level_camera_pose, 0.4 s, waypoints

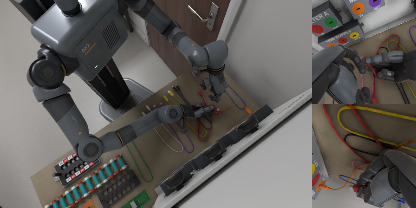R 197 850 264, 96 -14 23, 10 98 16, 2, tips 16 36 123, 24 54 125, 6 55 125, -14 43 56. L 170 787 322, -31 95 8, -69 -28 67, 15, tips 17 -25 108, 26 -68 109, 6 -44 75, -13 -40 66. Base. Camera 911, -7 94 33, 100 8 0
R549713316596486523510598516002t500500500i500500500m500500500r500500500 L542697331469595508431472567015t500500500i500500500m500500500r500500500 B500500500

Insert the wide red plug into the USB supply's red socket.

R569713314599504483497600504000t507538480i498477489m500480488 L545701343462591484409467525015t500501500r500500499
